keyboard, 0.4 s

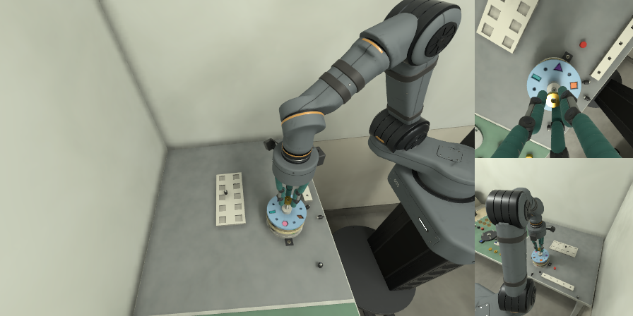R 96 572 339, -1 100 0, 22 0 98, 24. Base. Camera 711, -7 74 67, 100 9 0

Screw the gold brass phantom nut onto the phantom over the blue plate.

> f9 x8
